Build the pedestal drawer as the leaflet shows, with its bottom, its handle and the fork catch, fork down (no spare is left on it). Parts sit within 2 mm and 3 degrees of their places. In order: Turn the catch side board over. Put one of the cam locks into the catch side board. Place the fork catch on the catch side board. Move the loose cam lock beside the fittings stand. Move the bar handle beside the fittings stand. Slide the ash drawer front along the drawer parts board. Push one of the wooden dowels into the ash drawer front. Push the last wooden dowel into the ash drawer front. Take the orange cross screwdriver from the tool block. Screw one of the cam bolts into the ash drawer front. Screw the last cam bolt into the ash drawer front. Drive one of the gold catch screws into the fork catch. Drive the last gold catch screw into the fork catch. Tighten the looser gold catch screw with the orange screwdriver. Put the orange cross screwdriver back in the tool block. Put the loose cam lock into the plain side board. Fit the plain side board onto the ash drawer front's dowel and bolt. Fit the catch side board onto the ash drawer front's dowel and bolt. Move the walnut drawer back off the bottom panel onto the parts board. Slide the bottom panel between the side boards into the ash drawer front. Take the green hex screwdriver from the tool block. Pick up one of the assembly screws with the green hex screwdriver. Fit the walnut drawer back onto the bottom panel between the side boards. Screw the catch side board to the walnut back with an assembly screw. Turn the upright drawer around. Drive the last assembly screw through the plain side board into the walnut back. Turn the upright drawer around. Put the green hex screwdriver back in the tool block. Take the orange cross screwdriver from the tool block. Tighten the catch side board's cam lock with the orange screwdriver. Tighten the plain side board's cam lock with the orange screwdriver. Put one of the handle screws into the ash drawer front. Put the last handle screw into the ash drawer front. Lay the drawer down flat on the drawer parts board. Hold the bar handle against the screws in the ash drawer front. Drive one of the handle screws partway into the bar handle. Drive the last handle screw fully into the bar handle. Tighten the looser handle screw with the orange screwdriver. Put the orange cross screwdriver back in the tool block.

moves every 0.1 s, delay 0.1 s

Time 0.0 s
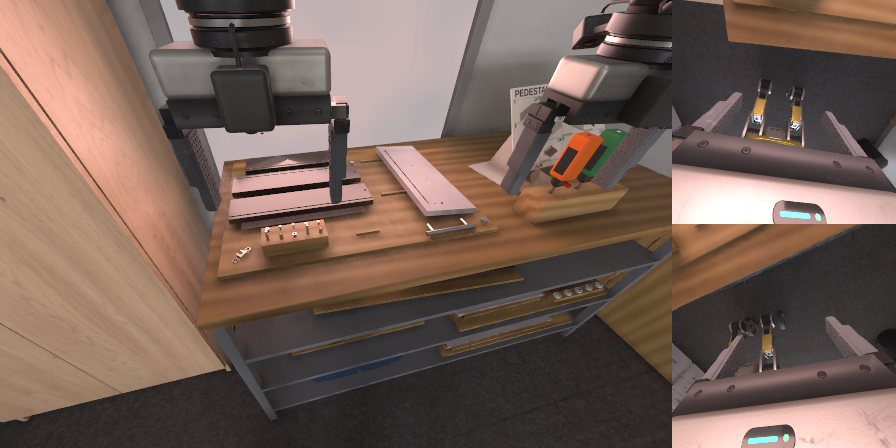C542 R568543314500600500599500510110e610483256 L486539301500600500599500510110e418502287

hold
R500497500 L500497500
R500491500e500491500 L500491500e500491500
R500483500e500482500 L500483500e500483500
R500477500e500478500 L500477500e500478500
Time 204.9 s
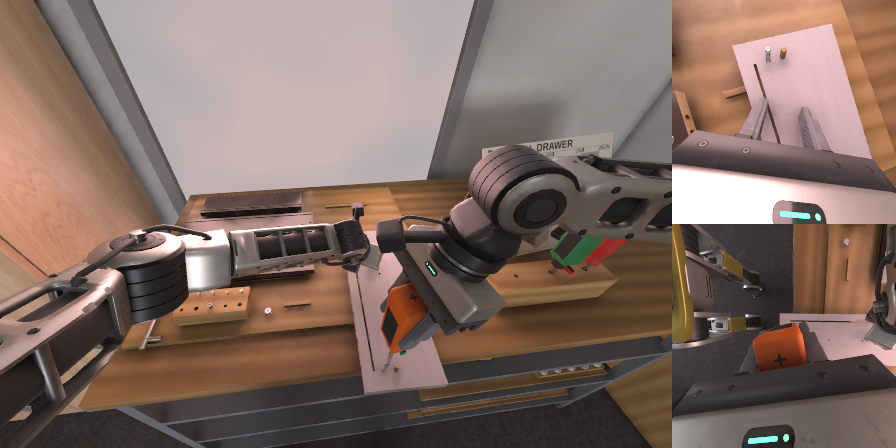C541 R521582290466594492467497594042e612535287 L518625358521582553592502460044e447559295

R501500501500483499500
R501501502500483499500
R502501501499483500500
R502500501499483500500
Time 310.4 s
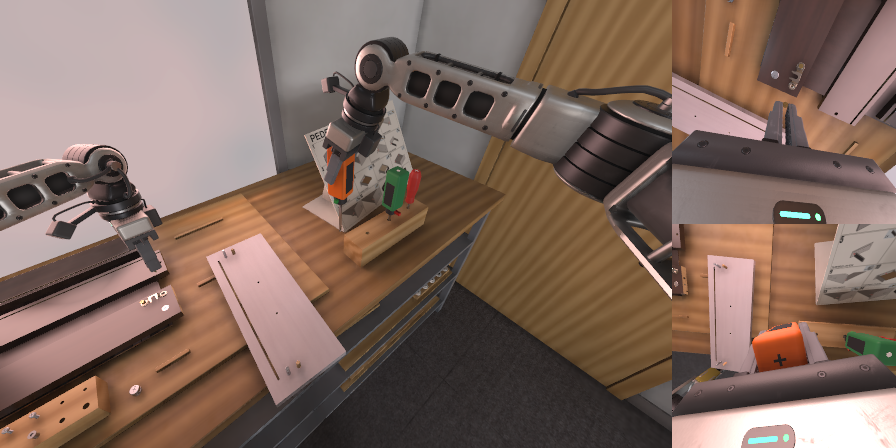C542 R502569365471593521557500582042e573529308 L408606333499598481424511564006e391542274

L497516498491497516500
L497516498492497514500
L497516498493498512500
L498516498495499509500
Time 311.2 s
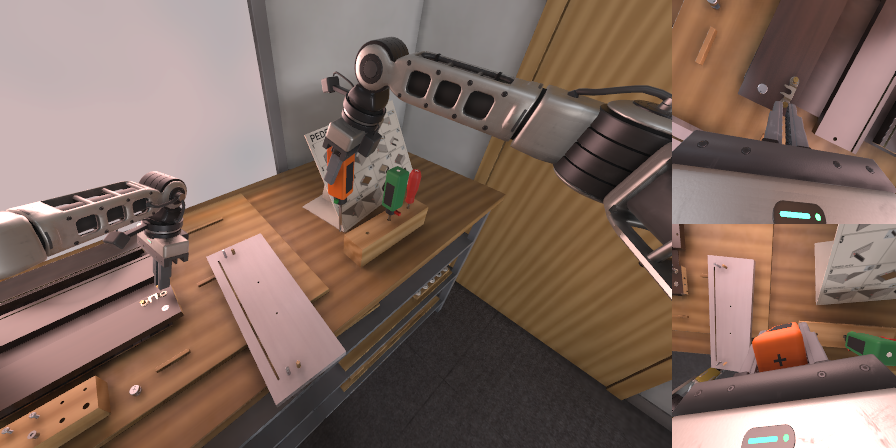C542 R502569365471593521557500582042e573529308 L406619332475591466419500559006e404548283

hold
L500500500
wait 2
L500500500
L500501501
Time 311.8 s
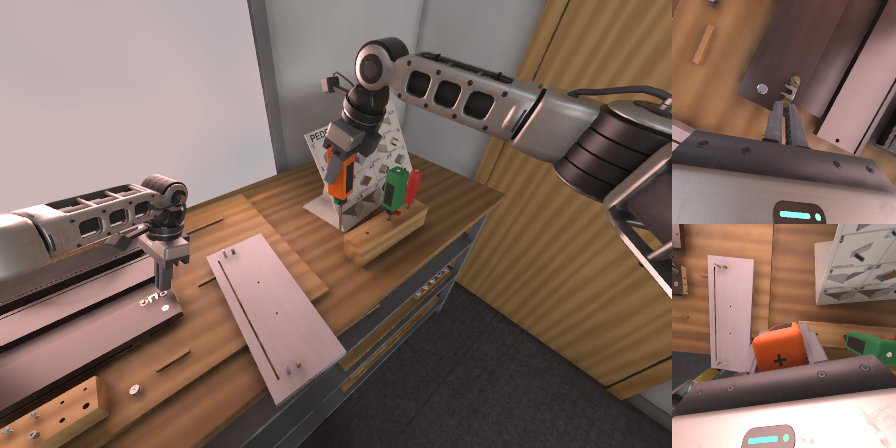C542 R502569365471593520557500582042e573529308 L406620332475591466419500559006e404548283

L500503501
L500504500
L499503500
L499502500
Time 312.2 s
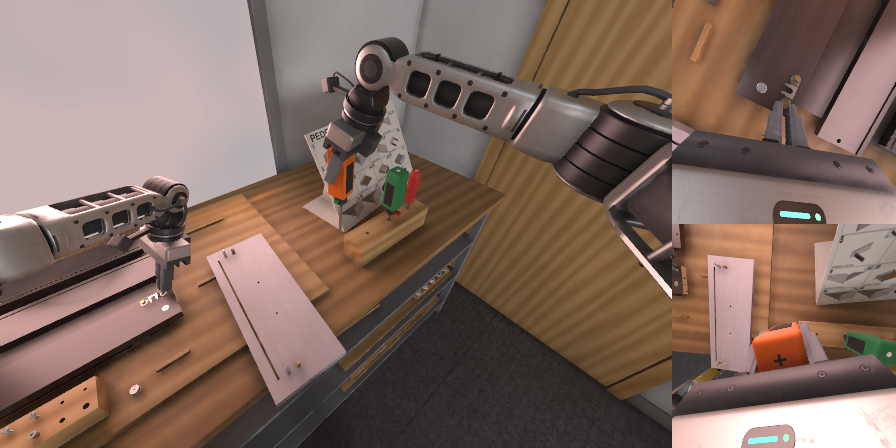C542 R502569365471593520557500582042e573529308 L406621332475591466419500559006e405549284

hold
L500500499
hold
hold
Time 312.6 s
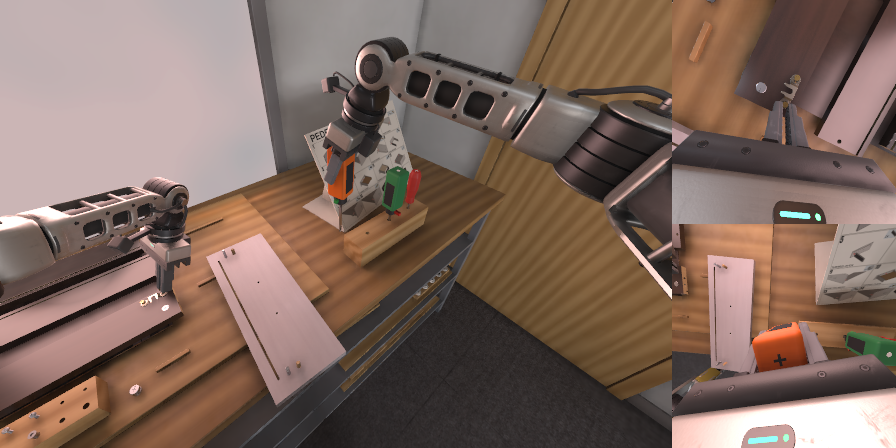C542 R502569365471593521557500582042e573529308 L406621332475591466419500559006e405549284

L500500500
L500501500
hold
L500502499
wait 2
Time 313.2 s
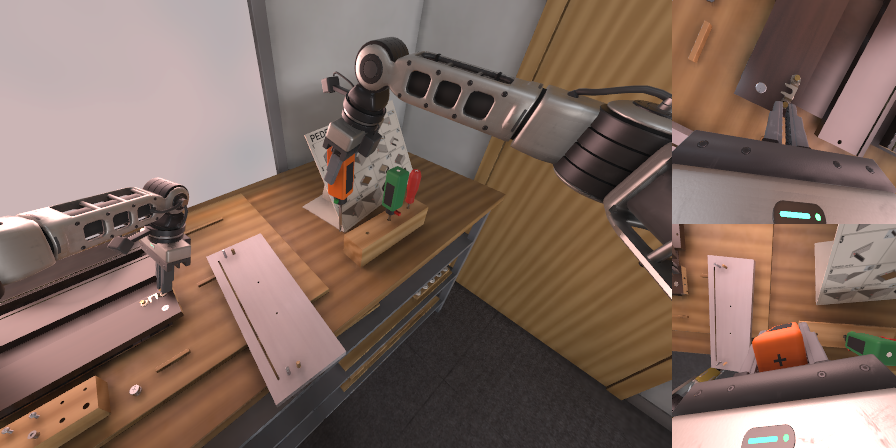C542 R502569365471593521557500582042e573529308 L406622332475591466419500559006e405549284

hold
L499501500
L499502500
hold
L500503500
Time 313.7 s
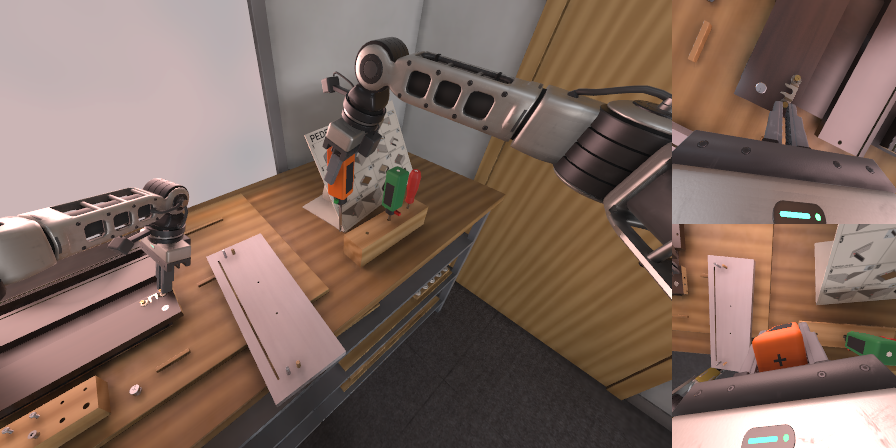C542 R502569365471593521557500582042e573529308 L406622332475591466419500559006e405550284

hold
L500504500
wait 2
L500503499
hold
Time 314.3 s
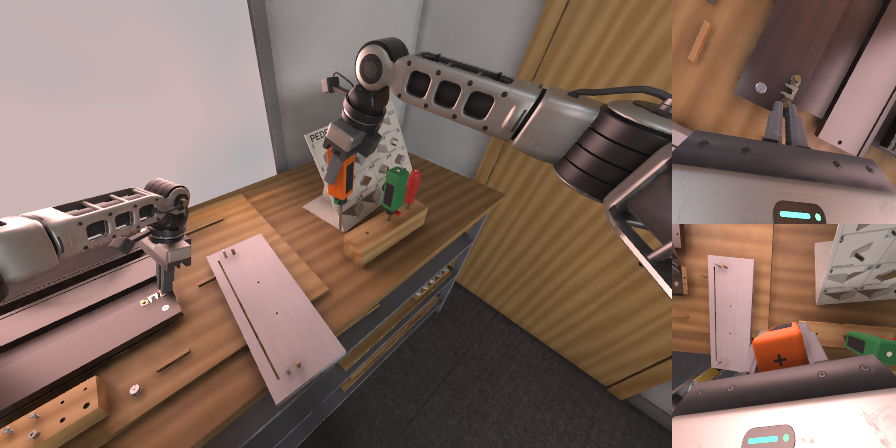C542 R502569365471593521557500582042e573529308 L406622332475591466419500559006e405550284

L500501500
L500500500
L500499500
L500498499
hold
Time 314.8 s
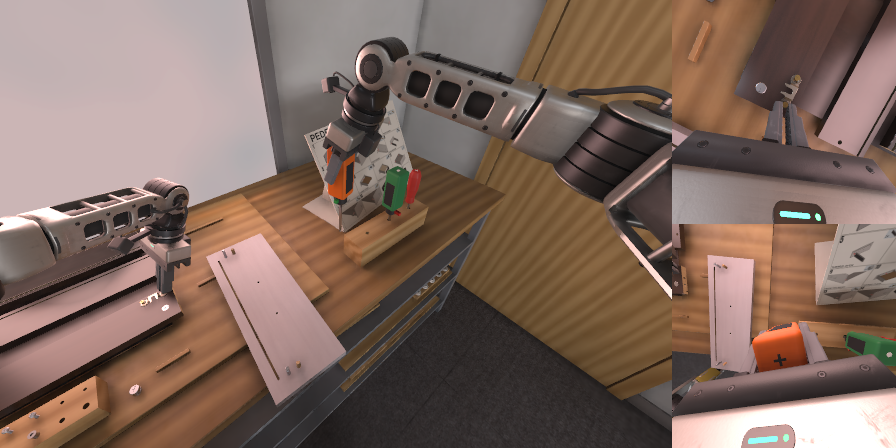C542 R502569365471593520557500582042e573529308 L406622332475591466419500559006e405549284

hold
L500500500
hold
L500501499
hold
L500502500
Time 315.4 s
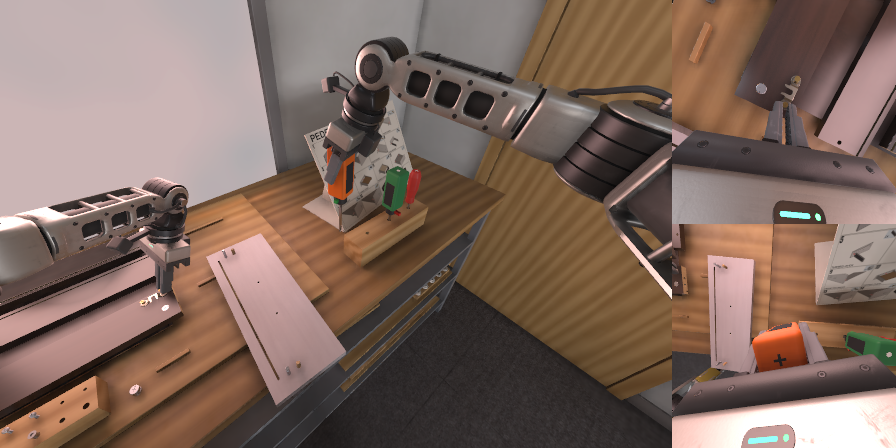C542 R502569365471593521557500582042e573529308 L406622332475591466419500559006e404549283

L500502500
L500502500
hold
hold
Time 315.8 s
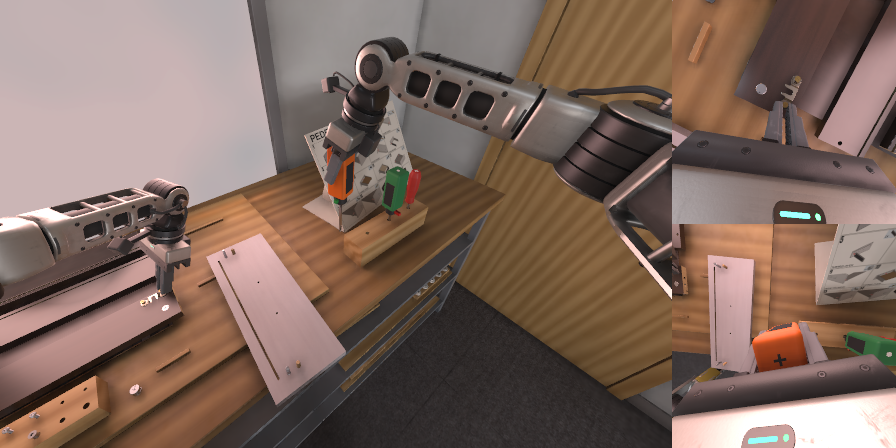C542 R502569365471593521557500582042e573529308 L406622332475591466419500559006e405549284

hold
L500500500
L500498500
L500496500
L499495500
L498496501
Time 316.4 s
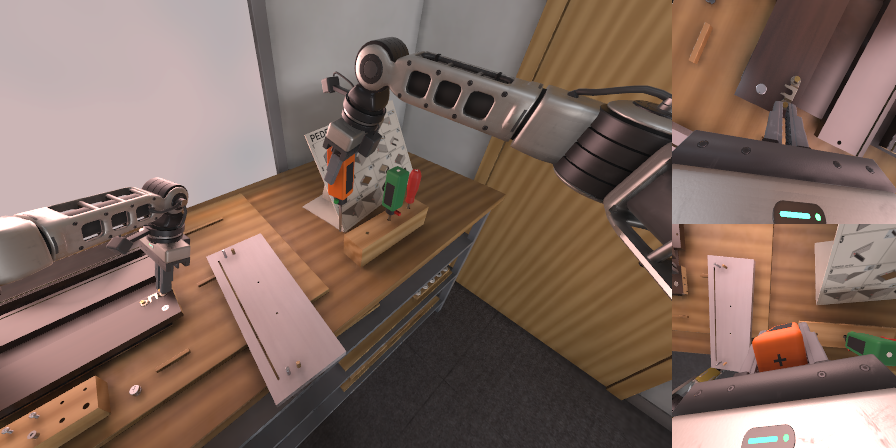C542 R502569365471593520557500582042e573529308 L406621332475591466419500559006e404549283

L497498504
L497499505
L497500504
L497501503
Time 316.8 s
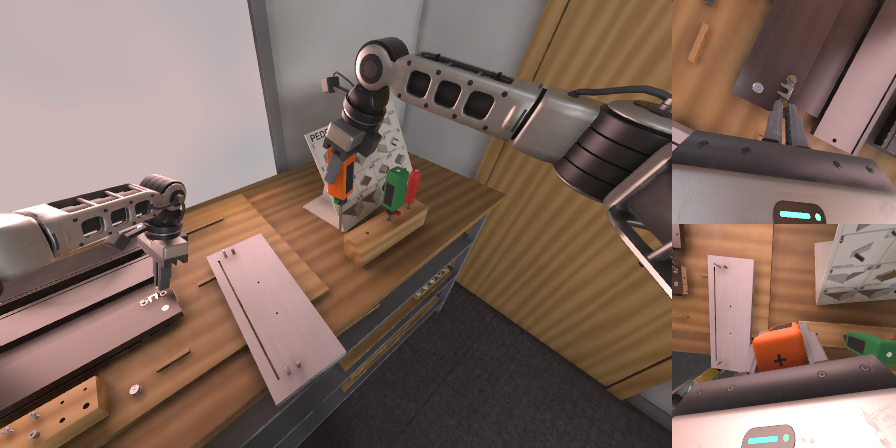C542 R502569365471593520557500582042e573529308 L404620333475591466419500559006e405549284

L498502502
L500503500
L501503500
L500503500
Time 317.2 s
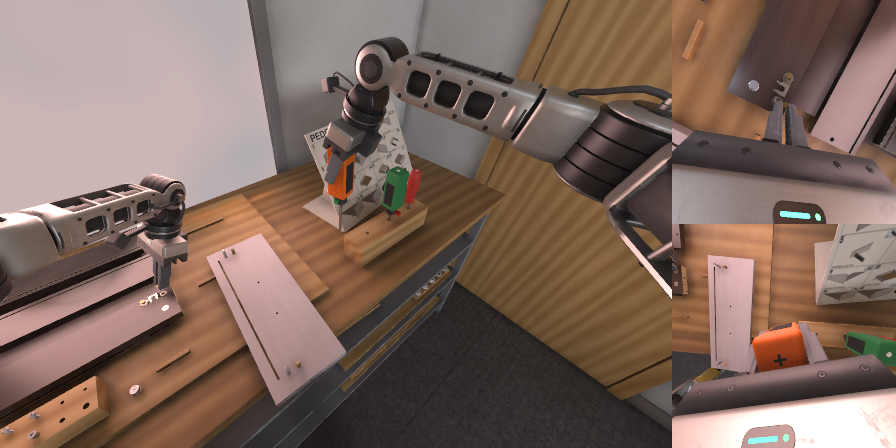C542 R502569365471593521557500582042e573529308 L404621334475591466419500559006e406549285

hold
L500501500
hold
hold
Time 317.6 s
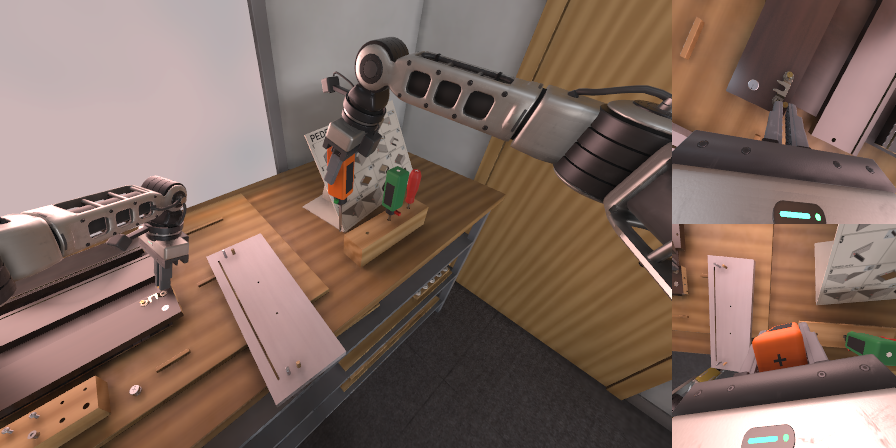C542 R502569365471593521557500582042e573529308 L404622334475591466419500559006e407550285

L500500499
hold
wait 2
L500501500
hold
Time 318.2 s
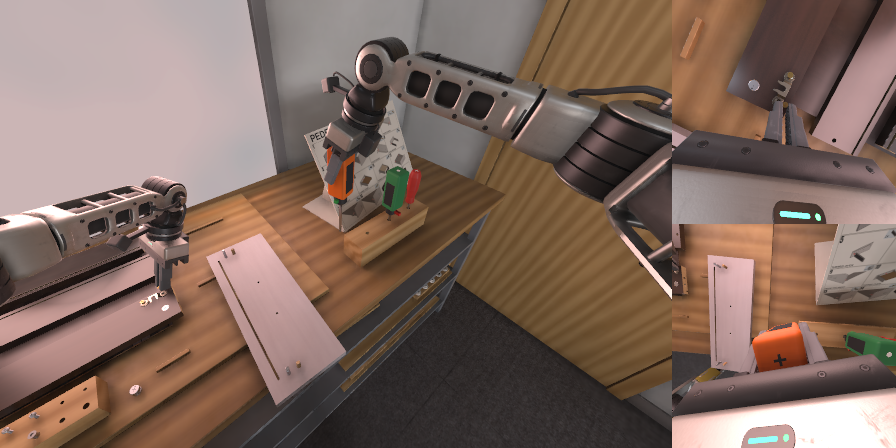C542 R502569365471593521557500582042e573529308 L404622334475591466419500559006e406550285

L500502500
L500503500
L500504500
hold
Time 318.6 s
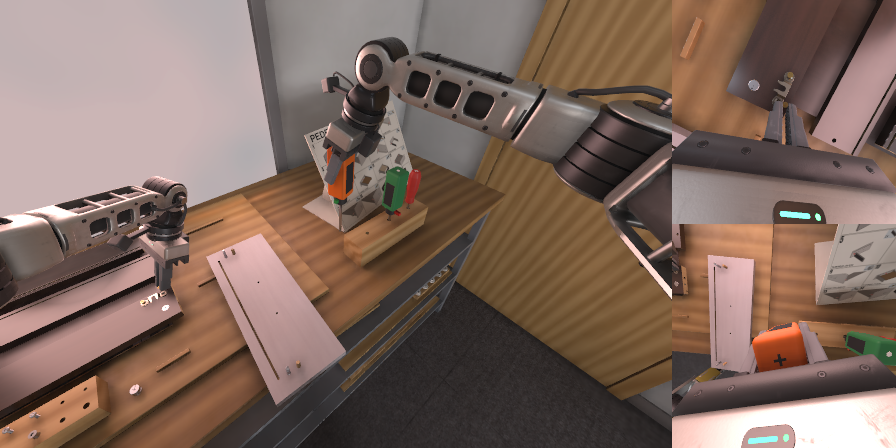C542 R502569365471593521557500582042e573529308 L404622334475591466419500559006e407550285

L500505500
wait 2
L500504500
L500503500
L500500500
L500498500
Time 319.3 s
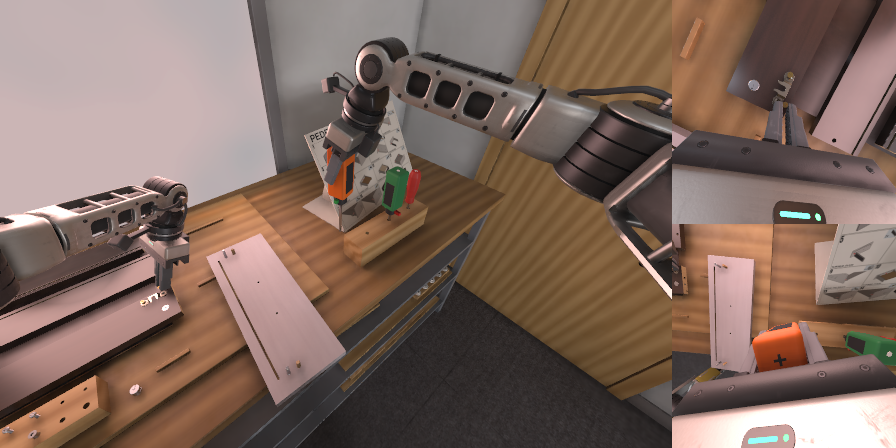C542 R502569365471593521557500582042e573529308 L404622334475591466419500559006e407550285

L500496500
L500495499
L502496498
L503498497
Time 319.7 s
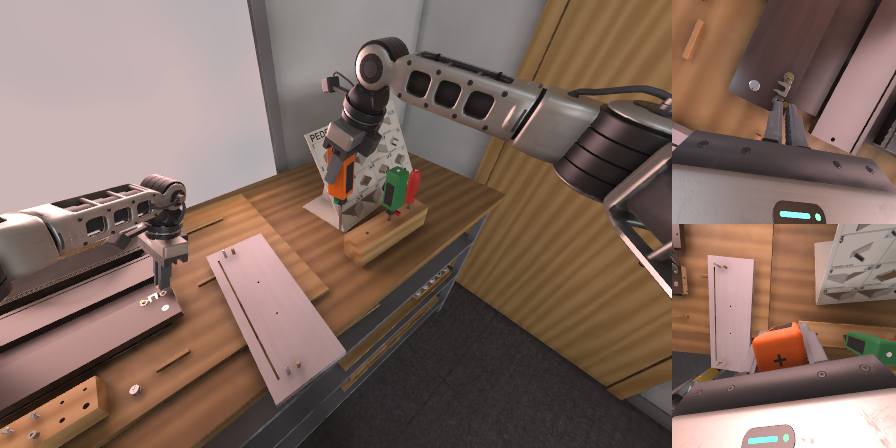C542 R502569365471593520557500582042e573529308 L404621334475591466419500559006e406549285

L503499496
L503500496
L502501497
hold
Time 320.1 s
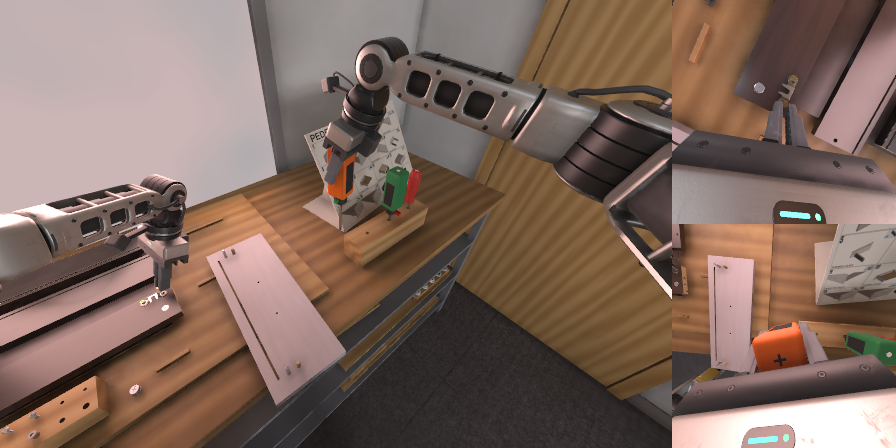C542 R502569365471593521557500582042e573529308 L405620333475591466419500559006e404549284

L500502499
L500503500
L500503500
L500503500
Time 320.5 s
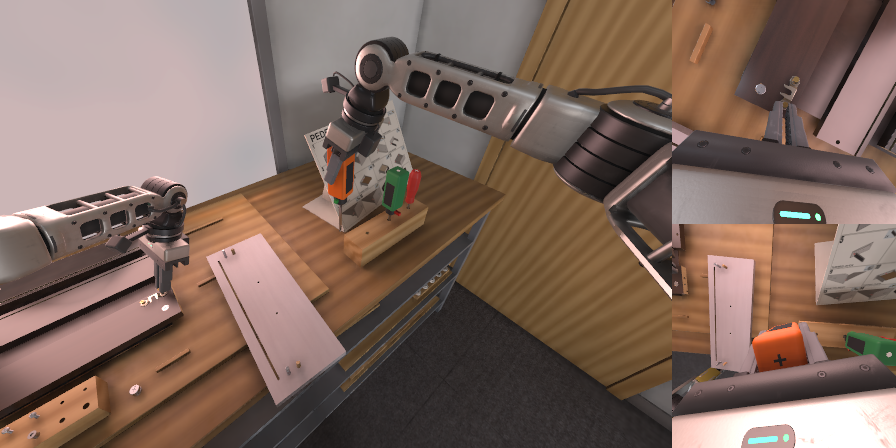C542 R502569365471593521557500582042e573529308 L405621332475591466419500559006e404549284

L500503500
L500502499
L500501499
L500501500
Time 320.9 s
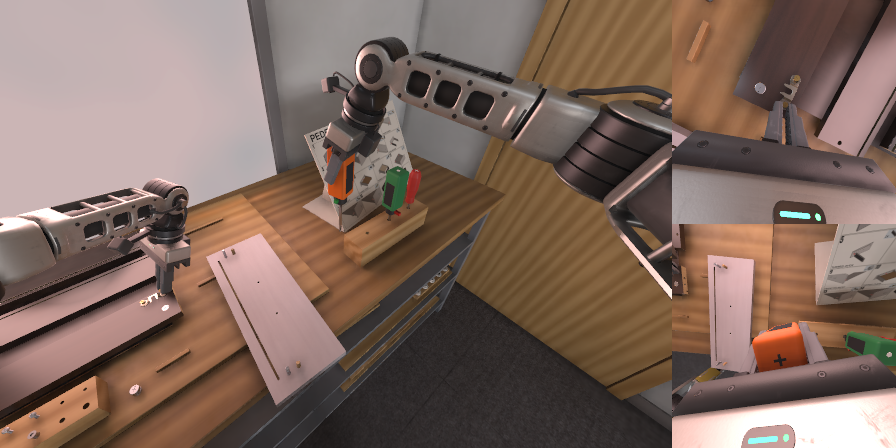C542 R502569365471593520557500582042e573529308 L406622332475591466419500559006e405550284

L500501500
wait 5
L500501500
hold
L500501500500501500500
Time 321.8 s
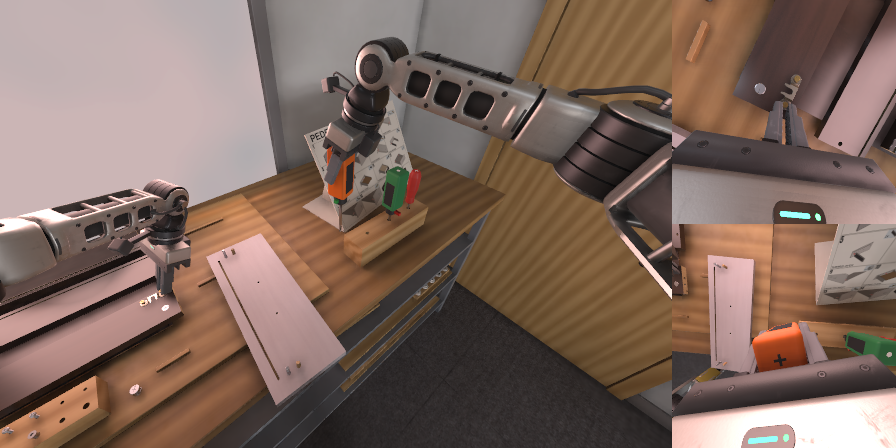C542 R502569365471593521557500582042e573529308 L405623332475591466419500559006e405550284

L500502500500503500500
L501502500500505500500
L501502500500509499500
L501502500500512499500
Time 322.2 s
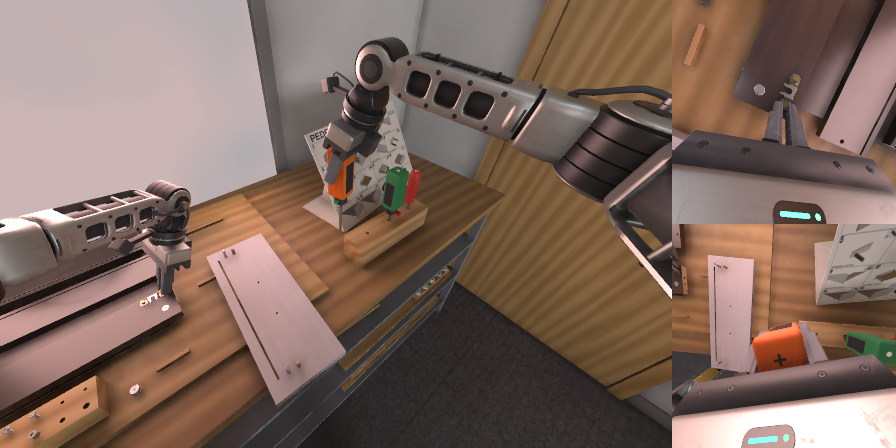C542 R502569365471593521557500582042e573529308 L406623332472591468424500565006e404550284

L501502499501513499500
L501502499501514500500
L501502499500514500500
L501502499499514499500
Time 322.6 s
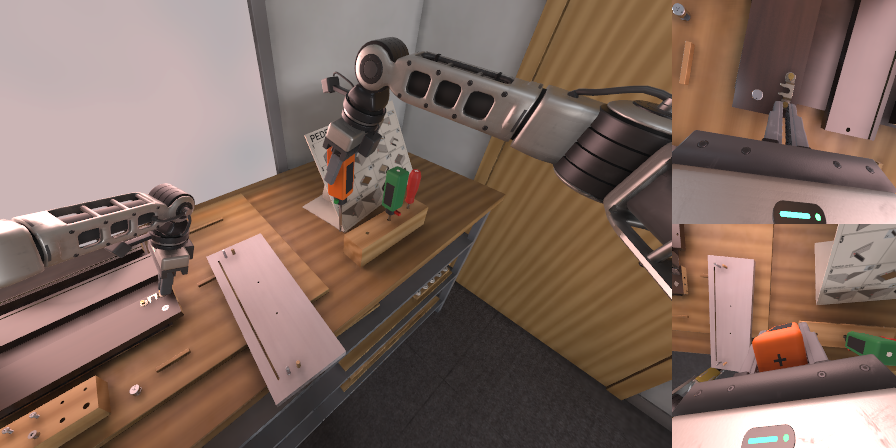C542 R502569365471593521557500582042e573529308 L406623332466590475439499579006e402549282

L501502499500514499500
L501502499500514499500
L501502499500514499500
L500501499500514499500
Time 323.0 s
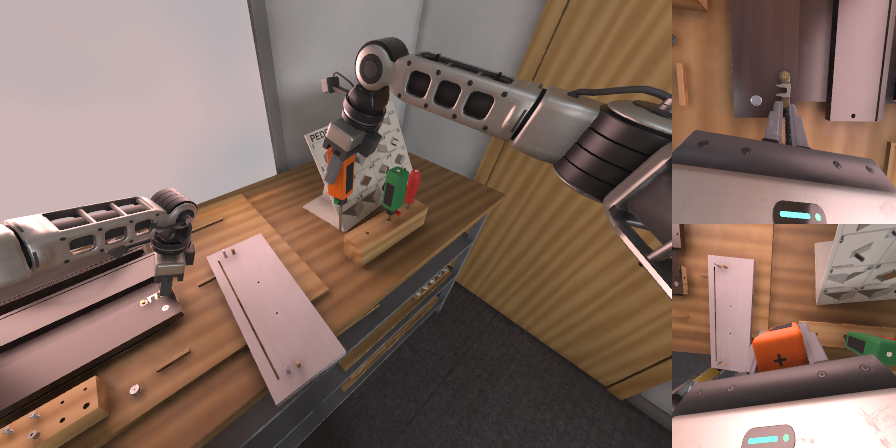C542 R502569365471593521557500582042e573529308 L406623332462591482457500590006e399547280

L500501499500514499500
L500501499499514500500e495494497
L501501500499514500500
L500500500500514500500
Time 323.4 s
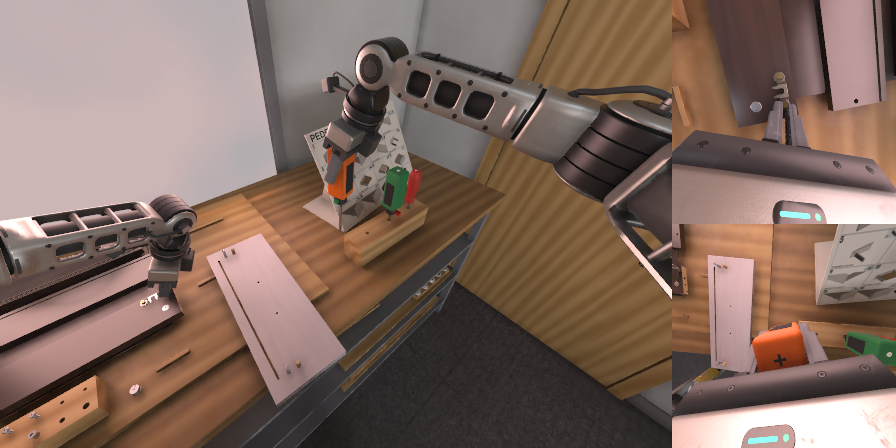C542 R502569365471593521557500582042e573529308 L406623331459591489474500597006e397546279

L500500499500514500500
L500500499500513500500
L500500499500513500500
L500500499500514500500
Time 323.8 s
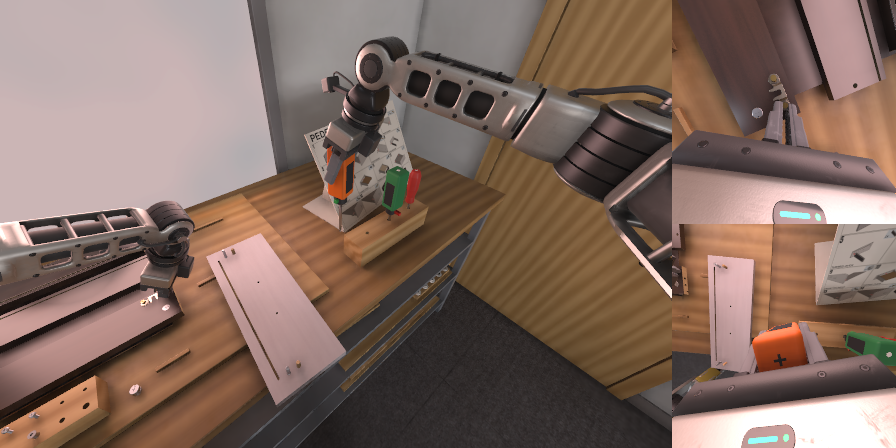C542 R502569365471593521557500582042e573529308 L406623331458591499497500600006e394544276

L500500499499514500500
L500500499499514500500
L499500499500513500500
L499500499500512500500
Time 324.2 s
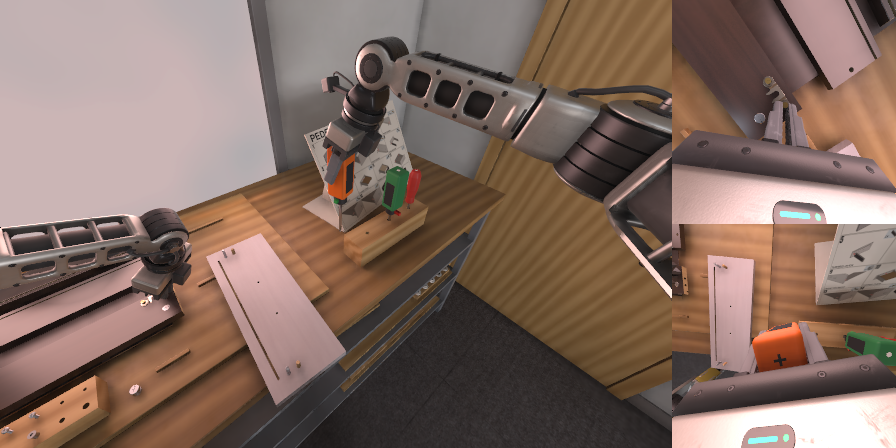C542 R502569365471593520557500582042e573529308 L406623331459591508518500598006e391543273

L500500499500509500500
L500500499500506500500
hold
hold
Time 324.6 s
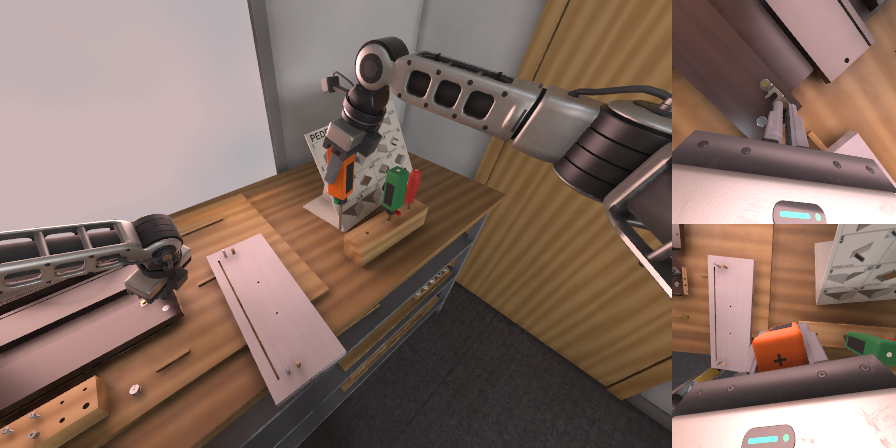C542 R502569365471593520557500582042e573529308 L406623330460591512528500596006e389543271

hold
L500501500
hold
hold
hold
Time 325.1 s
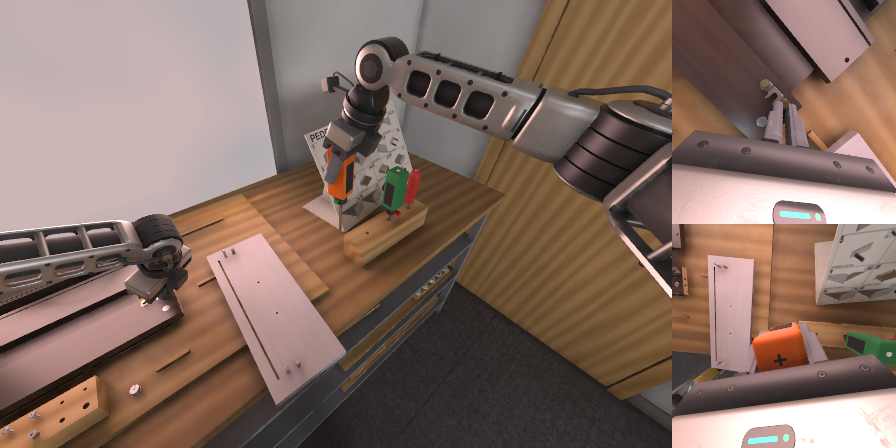C542 R502569365471593521557500582042e573529308 L406623330460591512528500596006e389543271

L500501500
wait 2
L500501500500498500500
L500501501500495500500
L500501501500490500500
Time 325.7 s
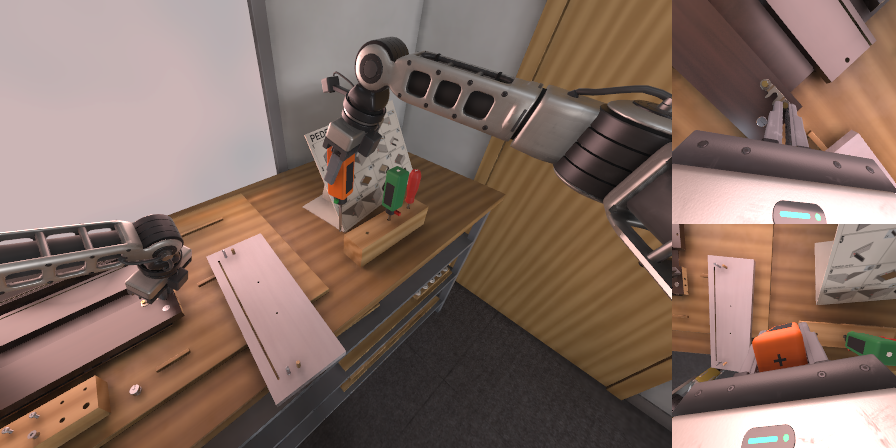C542 R502569365471593521557500582042e573529308 L406623330459591511525500597006e390543272

L500500501500486500500
L500500501500484500500
L500500501500484500500
L500500500500483500500
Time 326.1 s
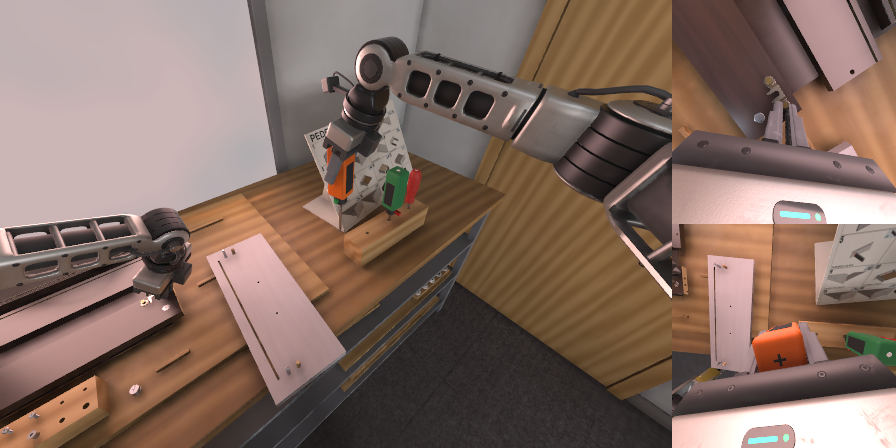C542 R502569365471593521557500582042e573529308 L406623331458591502505500600006e393545275

L500500500500483500500
L500500501500483500500
L500500501500483500500
L500500501501484500500
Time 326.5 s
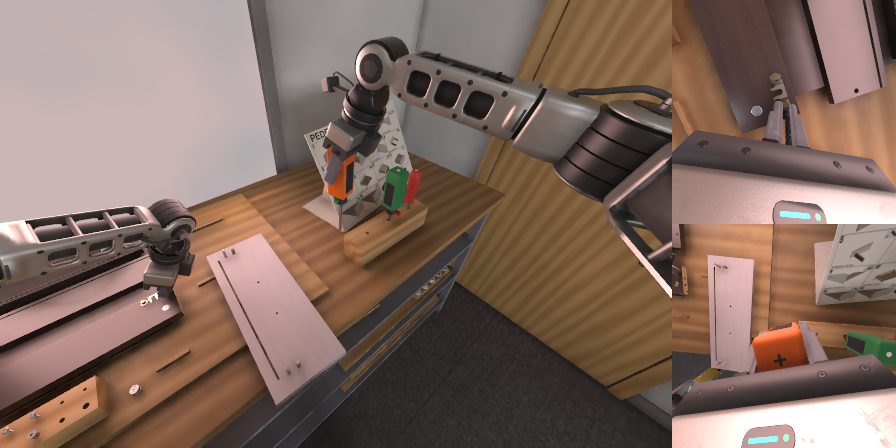C542 R502569365471593521557500582042e573529308 L406623331458591492482500598006e396546278

L500500501501484500500
L500500501500484499500
L500501501500484500500
L500501501500483500500
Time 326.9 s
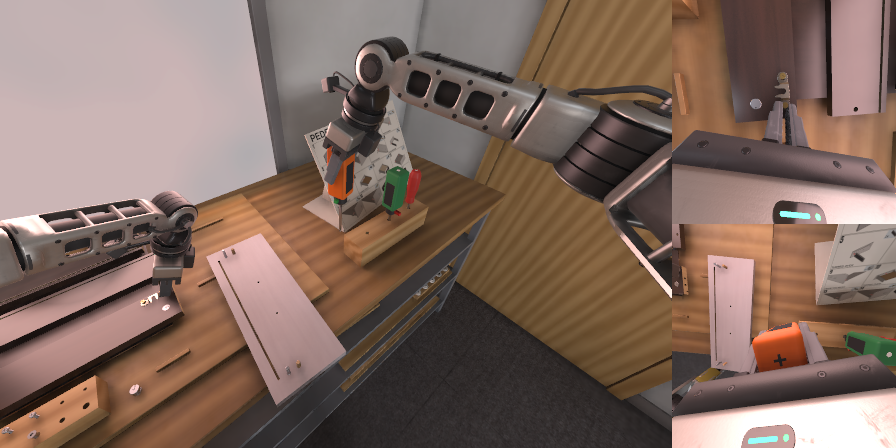C542 R502569365471593521557500582042e573529308 L406623331462591482458500591006e399547280

L500501501500483500500
L499500501501484500500
L499501501501485500500
L499501501500486500500
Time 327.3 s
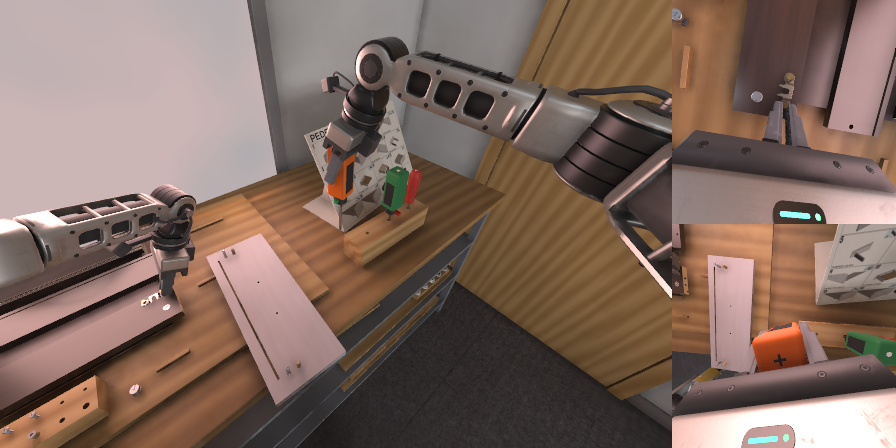C542 R502569365471593521557500582042e573529308 L406623332468591472434500575006e403549283

L499502500500489500500
L499502500500494500500
hold
L500502500500503500500
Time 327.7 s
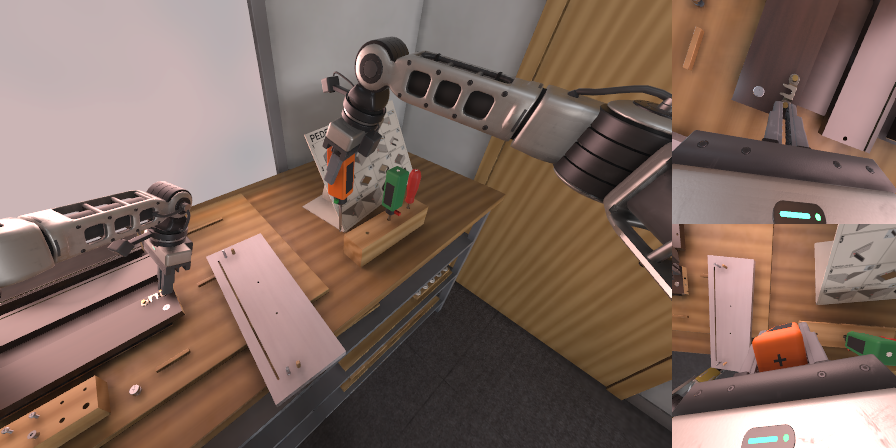C542 R502569365471593521557500582042e573529308 L406623332473591468424500565006e405549284

L500502499501507500500
L500502499501511500500
L500502499500514499500
L500502499499516499500
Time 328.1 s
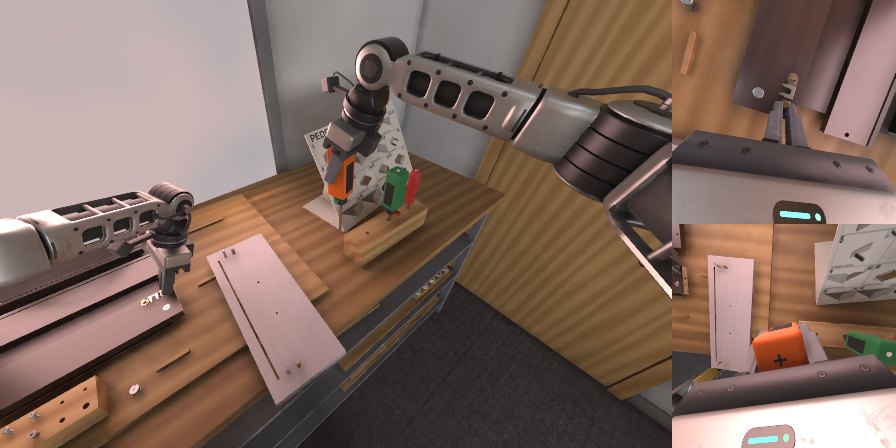C542 R502569365471593521557500582042e573529308 L406623332469591472432499574006e403549283

L500502499500516500500
L500502499500516500500
L500502499500516499500
L499502498500516499500
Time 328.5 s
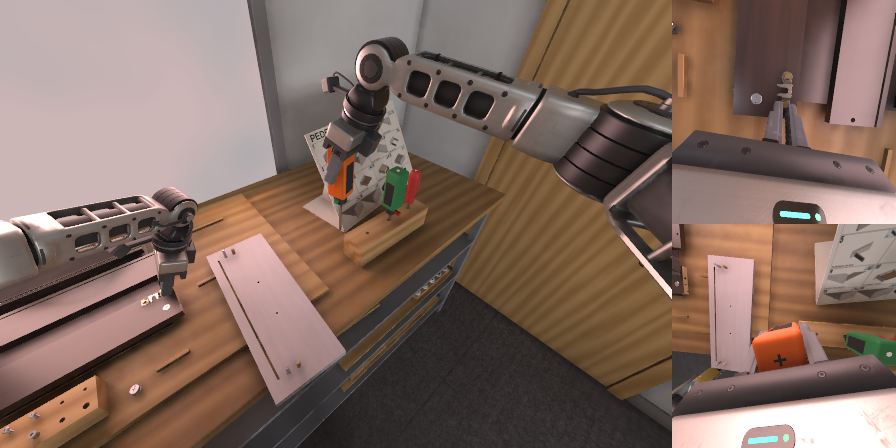C542 R502569365471593521557500582042e573529308 L406623332463591479448499586006e401548281

L499502498500517500500
L499502498499517500500
L500501499499516500500
L500501499500516500500
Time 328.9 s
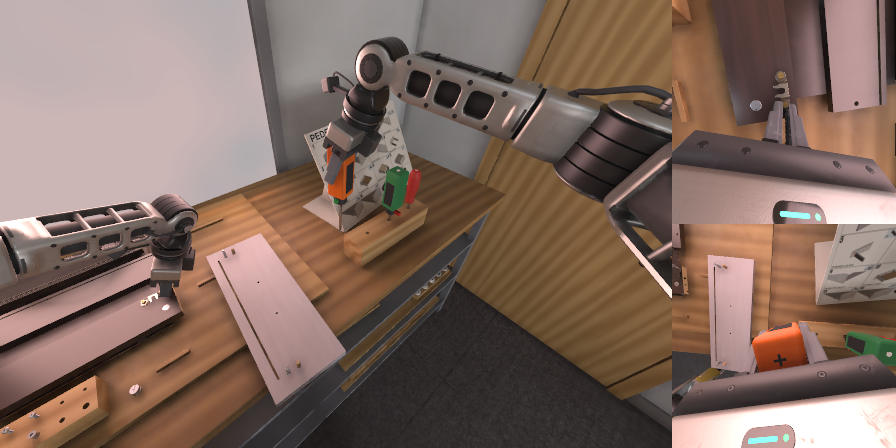C542 R502569365471593521557500582042e573529308 L406623331460591488470500596006e397547279

L500501499500516500500
L500501499499516499500
L499501499499516499500
L499501499500516500500
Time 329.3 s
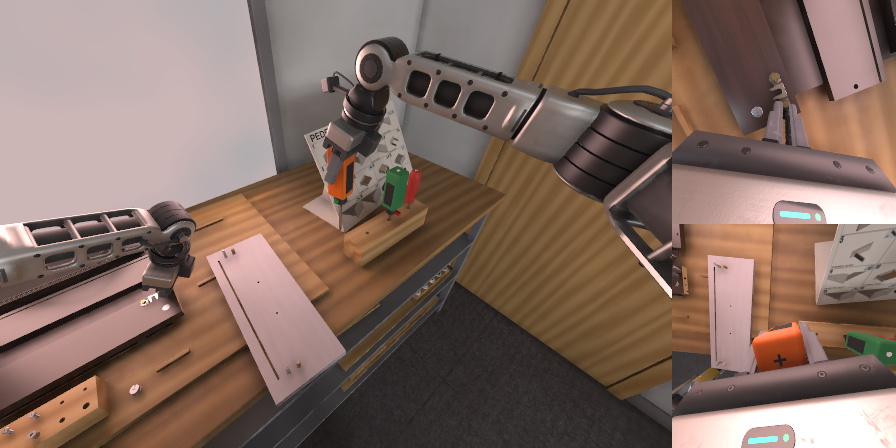C542 R502569365471593521557500582042e573529308 L406623331458591498496500600006e393545275

L499501499500516500500
L499501499500516500500
L499501499500514500500
L499501499499511500500
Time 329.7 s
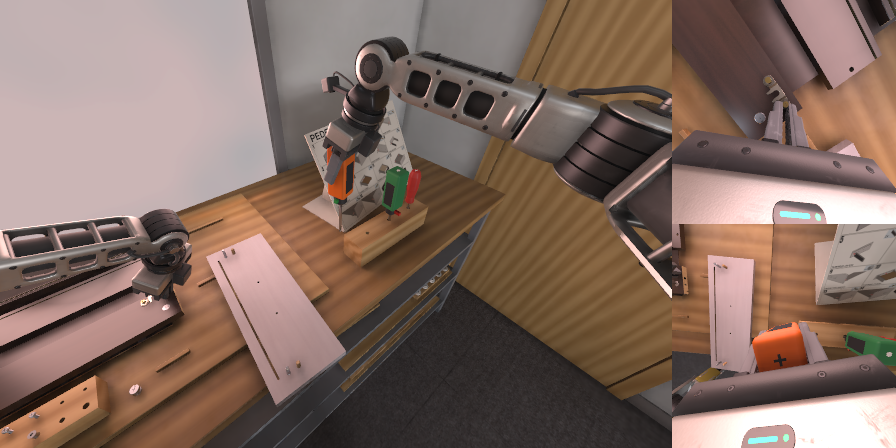C542 R502569365471593521557500582042e573529308 L406623331459591507517500599006e391544273

L499501499499507500500e497496497
L499501499500504500500
hold
hold
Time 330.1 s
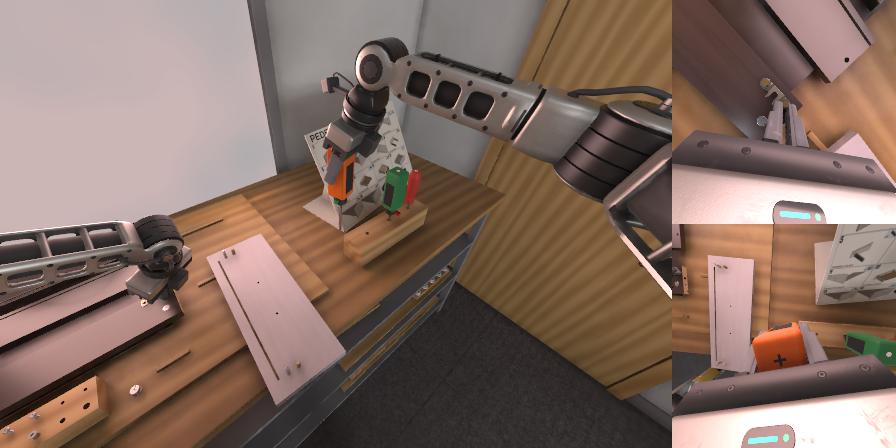C542 R502569365471593521557500582042e573529308 L406624331460591512528500596006e389543271

hold
hold
L499500499499500500510
L500500499500500500507
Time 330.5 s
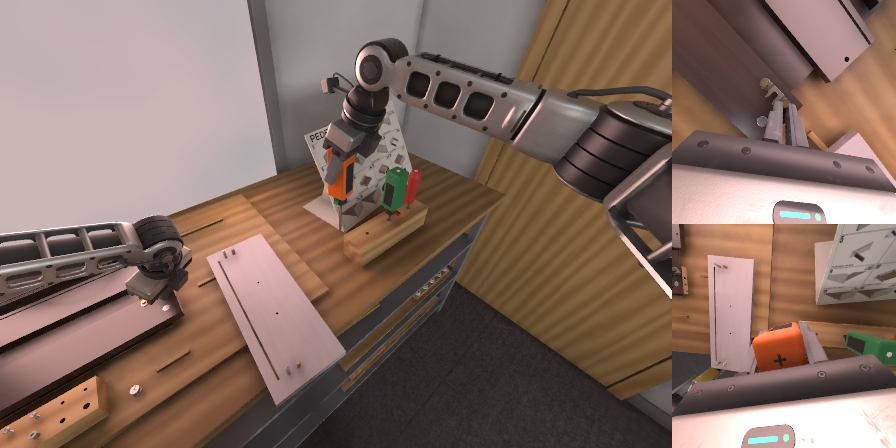C542 R502569365471593520557500582042e573529308 L406624330460591512528500596006e389543271

L500500500
L500499500500500500500
hold
hold
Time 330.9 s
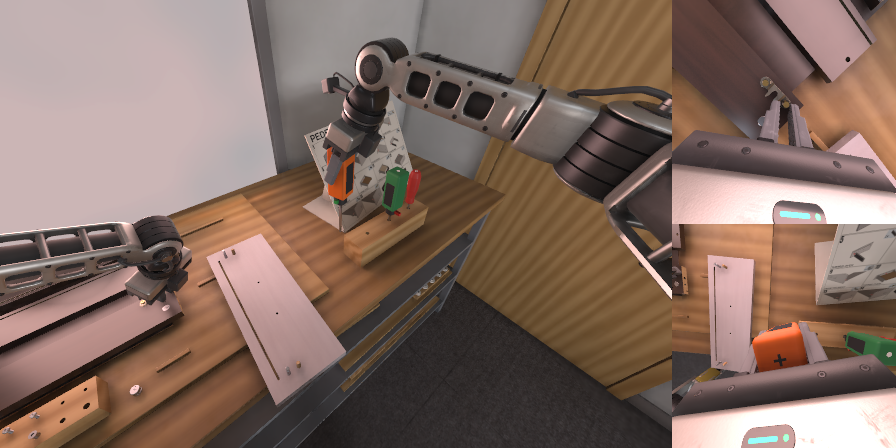C542 R502569365471593520557500582042e573529308 L406624330460591512528500596013e389543271

L500500501
hold
L500500500
L500498500
L500496500
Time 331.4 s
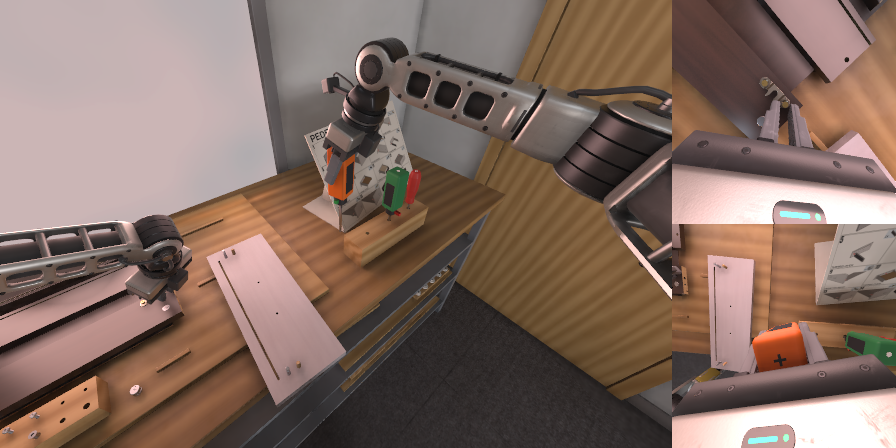C542 R502569365471593521557500582042e573529308 L406624330460591512528500596013e389543271

L500494500
L500492499
L500489499
L500487500
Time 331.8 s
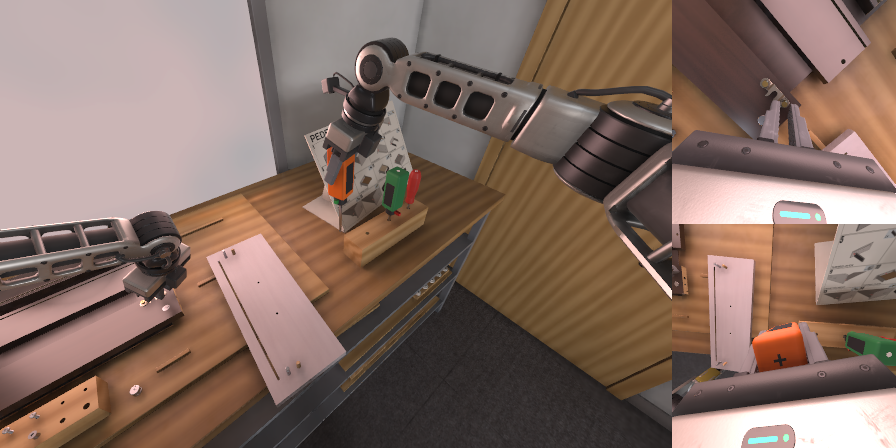C542 R502569365471593520557500582042e573529308 L406621330460591512528500596013e389542271

L500489500
L500493500
hold
hold
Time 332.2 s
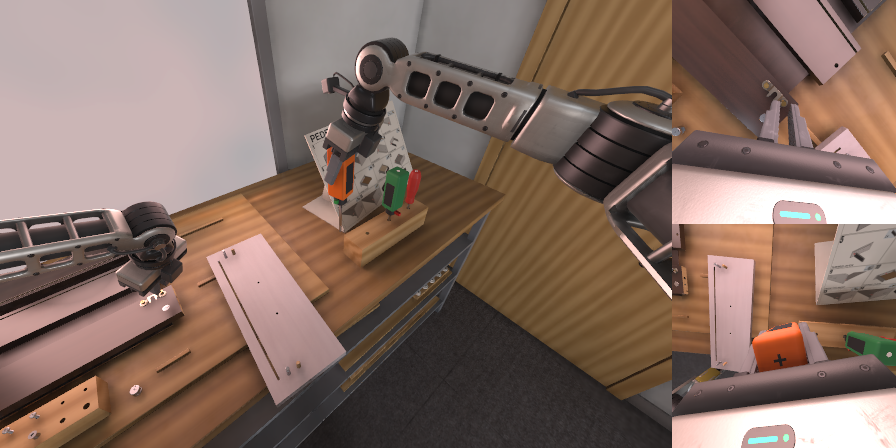C542 R502569365471593520557500582042e573529308 L406617330460591512528500596013e388540270

L500500500
hold
L500499500
L500495500
L500490500
L500484500
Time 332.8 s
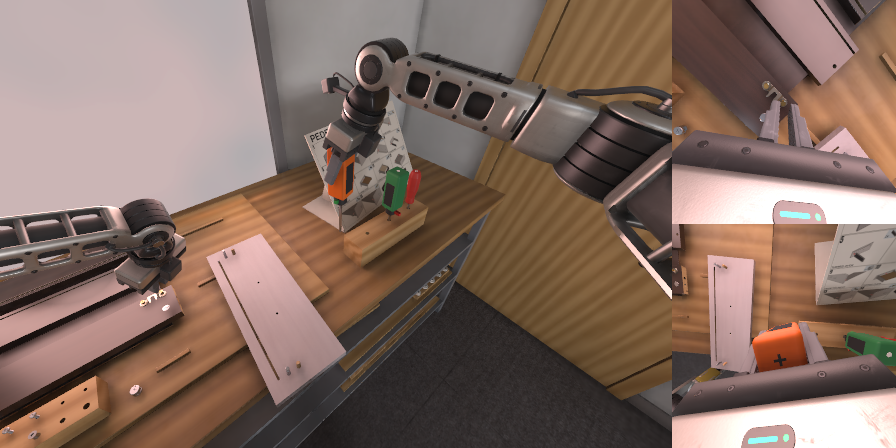C542 R502569365471593520557500582042e573529308 L406615330460591512528500596013e388540270

L500479500
L500482499
L500488500
L500494500
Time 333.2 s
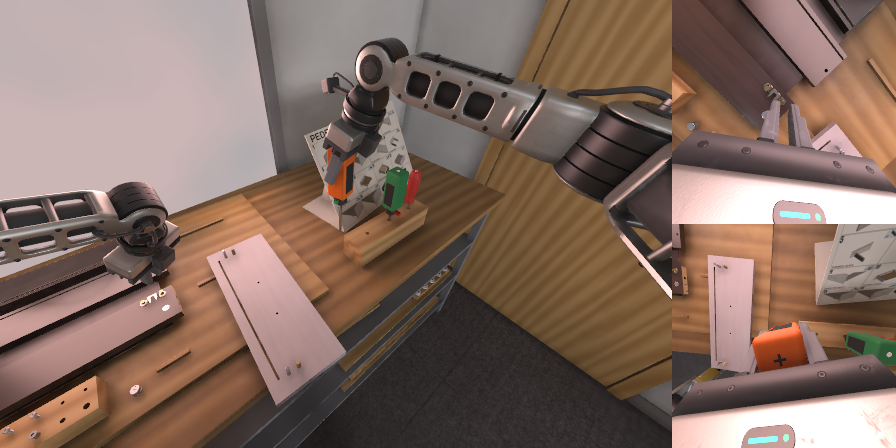C542 R502569365471593521557500582042e573529308 L406607330460591512528500596013e386536269

hold
hold
hold
B500500503
B500500512
